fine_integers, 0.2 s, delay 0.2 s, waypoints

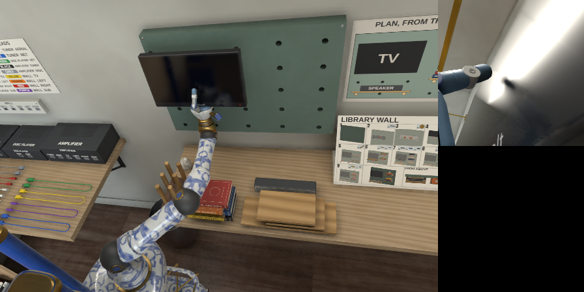R 605 -256 498, 10 1 99, 99 1 -10, 50, tips 0 -34 138, 28 13 150, -31 13 150. Base. Camera -282 -677 1186, 63 28 -73, 22 -96 -18
60541,-25575,49802,-822,749,-15593,4992,0,-3379,13798,2840,1312,15035,-3126,1286,14969,0,0,0

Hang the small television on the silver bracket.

64034,-25586,49802,-953,1150,-15580,2920,0,-2641,13946,2298,919,15052,-3121,1108,14897,3,50,-1
